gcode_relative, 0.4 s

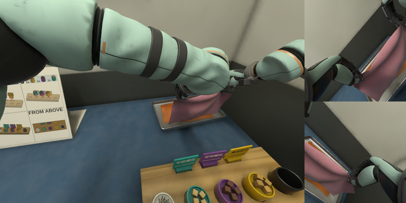R 665 -261 167, 19 4 -98, 96 18 19, 0, tips 16 31 105, 18 43 103, 4 41 101. L 611 -77 167, 19 4 -98, -96 -18 -20, 0, tips 16 -30 105, 18 -43 104, 4 -41 101. Base. Camera 266 3 409, 79 6 -61, 6 -100 -2

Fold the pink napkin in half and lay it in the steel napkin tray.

T1 G91 G1 X26.6 Y7.3 Z-43.9
T2 G91 G1 X26.4 Y8.0 Z-43.7 A-0.3 B0.0 C0.1 S0.0
